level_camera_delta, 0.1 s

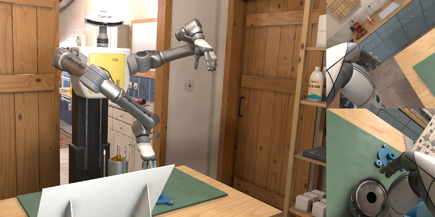R -40 566 1536, 0 100 0, 34 0 -94, 104, tips 9 -10 133, 26 113 135, 7 113 136, -11 43 71. L 202 73 1780, 0 100 0, -56 0 83, 104, tips 9 10 133, 25 -112 135, 7 -113 135, -11 -113 131. Base. Camera 626, 1 16 99, 100 -4 0

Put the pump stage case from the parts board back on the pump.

R500520499500499500499t500500500m500499500r500500500 L500500500500500500500 B500500500
